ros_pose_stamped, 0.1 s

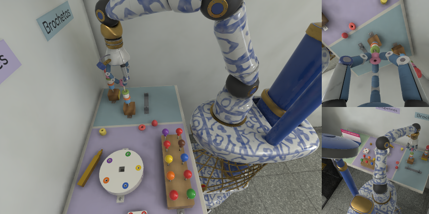R 528 -93 197, 0 0 -100, 54 -84 0, 22, tips 0 -19 146, 17 9 146, -16 9 146. Base. Camera 398 449 576, -5 -70 -71, -100 6 0
pose: {position: {x: 0.5284, y: -0.0929, z: 0.1970}, orientation: {x: -0.959, y: -0.284, z: -0.003, w: 0.001}}
gripper: {position: 0.0221}
thumb: {thumb_x: 0.0000, thumb_y: -0.0193, thumb_z: 0.1460}
index: {index_x: 0.0171, index_y: 0.0093, index_z: 0.1457}
middle: {middle_x: -0.0160, middle_y: 0.0092, middle_z: 0.1458}
base: {forward: 0.0000, left: 0.0000, turn_left: 0.000}

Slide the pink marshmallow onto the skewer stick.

pose: {position: {x: 0.5257, y: -0.0951, z: 0.1758}, orientation: {x: -0.959, y: -0.284, z: -0.004, w: 0.000}}
gripper: {position: 0.0070}
thumb: {thumb_x: 0.0000, thumb_y: -0.0171, thumb_z: 0.1450}
index: {index_x: 0.0134, index_y: 0.0074, index_z: 0.1440}
middle: {middle_x: -0.0130, middle_y: 0.0082, middle_z: 0.1448}
base: {forward: 0.0001, left: 0.0001, turn_left: 0.000}
